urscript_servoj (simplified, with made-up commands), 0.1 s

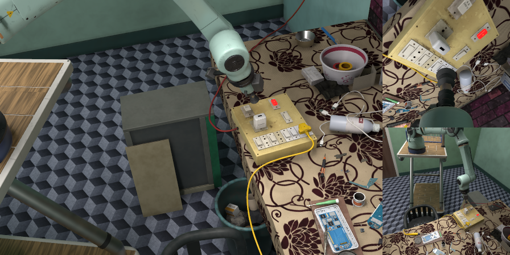R joints -51 75 -8 77 29 10 26, 768 373 152, 26 23 -94, 4 97 25, 40. Camera 861 -598 1009, -20 69 -69, 98 17 -11
servoj([-0.8982, 1.3014, -0.1440, 1.3424, 0.5129, 0.1699, 0.4616])
rq_move(0)

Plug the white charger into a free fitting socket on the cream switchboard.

servoj([-0.8181, 1.2176, -0.0106, 1.5050, 0.5295, -0.0871, 0.3456])
